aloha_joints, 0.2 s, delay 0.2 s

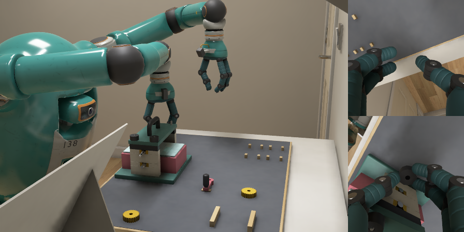R joints 124 9 -76 91 95 -87 60, 319 182 894, 1 0 -100, 67 74 1, 14, tips 0 -16 145, 12 16 146, -12 15 147. L joints 120 94 -77 112 -70 96 -152, 442 317 1009, 0 0 -100, -95 31 0, 25, tips 0 22 146, 12 -20 147, -12 -21 147. Torso joints 401. Base. Camera 898 -932 1285, -42 87 -27, 90 43 -2
[2.087, 1.642, -1.346, 1.963, -1.221, 1.669, -2.648, 0.20, 0.000, 0.022, 0.146, 0.012, -0.020, 0.147, -0.012, -0.021, 0.147, 2.157, 0.163, -1.327, 1.585, 1.661, -1.521, 1.049, 0.11, 0.000, -0.016, 0.145, 0.012, 0.016, 0.146, -0.012, 0.015, 0.147, 0.401, 0.000, 0.000, 0.000]

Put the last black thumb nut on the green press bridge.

[2.089, 1.643, -1.345, 1.963, -1.220, 1.672, -2.648, 0.20, 0.000, 0.022, 0.146, 0.012, -0.020, 0.147, -0.012, -0.021, 0.147, 2.255, 0.196, -1.199, 1.543, 1.766, -1.639, 0.929, 0.00, 0.000, -0.003, 0.139, 0.012, 0.008, 0.143, -0.012, 0.003, 0.143, 0.400, 0.000, 0.000, 0.000]
